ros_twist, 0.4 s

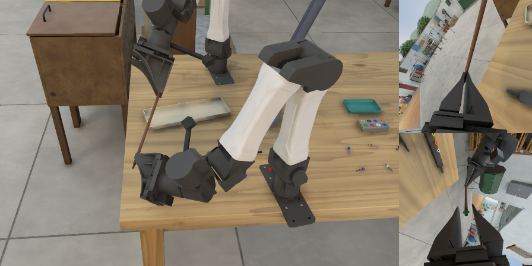R 335 85 196, 45 73 -50, -5 59 81, 28. L 408 219 112, 71 -63 -30, -54 -23 -81, 6. Camera 452 842 708, -21 -73 -64, -97 25 4

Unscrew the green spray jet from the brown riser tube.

right_twist: {linear: {x: 0.001, y: 0.000, z: 0.003}, angular: {x: 0.06, y: 0.10, z: -0.06}}
right_gripper: {position: 0.024}
left_twist: {linear: {x: 0.000, y: 0.000, z: 0.000}, angular: {x: 0.00, y: 0.00, z: 0.00}}
left_gripper: {position: 0.000}
